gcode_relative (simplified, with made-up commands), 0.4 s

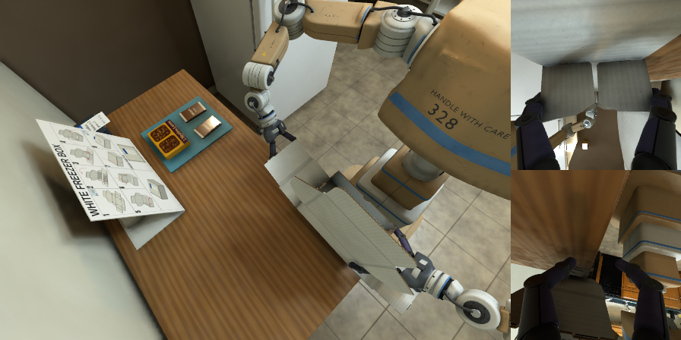R 345 -335 852, 5 68 -73, -98 -9 -15, 60, tips 0 -39 146, 0 38 147. L 392 27 873, 2 -88 -47, 100 -1 5, 126, tips 0 85 139, 0 -81 141. Base. Camera 667 -76 1574, -25 -38 -89, -73 67 -8

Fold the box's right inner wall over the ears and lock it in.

T1 G91 G1 X-4.1 Y-12.1 Z-13.5 A-4.4 B3.1 C-1.1 S60.6
T2 G91 G1 X-0.3 Y-0.5 Z-0.8 A6.9 B0.0 C0.0 S126.1
